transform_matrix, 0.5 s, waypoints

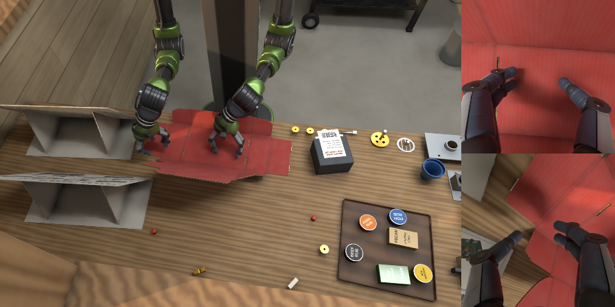R 551 -228 60, -1 5 -100, -66 75 5, 50, tips 0 -34 145, 12 33 146, -12 33 147. L 532 29 22, 42 0 -91, -12 -99 -5, 66, tips 0 42 145, 12 -41 146, -12 -41 146. Base. Camera 1144 141 1057, -50 -8 -86, -8 100 -4
right matrix: -0.753 -0.658 -0.012 0.551 -0.657 0.752 0.054 -0.228 -0.026 0.049 -0.998 0.060; gripper: 0.050; thumb: 0.000 -0.034 0.145; index: 0.012 0.033 0.146; middle: -0.012 0.033 0.147
left matrix: 0.902 -0.118 0.415 0.532 -0.130 -0.991 0.001 0.029 0.412 -0.055 -0.910 0.022; gripper: 0.066; thumb: 0.000 0.042 0.145; index: 0.012 -0.041 0.146; middle: -0.012 -0.041 0.146
base: 0.000 0.000 0.000

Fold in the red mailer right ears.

right matrix: -0.760 -0.633 -0.147 0.578 -0.628 0.658 0.415 -0.213 -0.167 0.408 -0.898 0.037; thumb: 0.000 -0.035 0.145
left matrix: 0.905 -0.123 0.407 0.532 -0.137 -0.991 0.005 0.031 0.403 -0.060 -0.913 0.010; gripper: 0.071; thumb: 0.000 0.045 0.146; index: 0.012 -0.041 0.147; middle: -0.012 -0.043 0.148
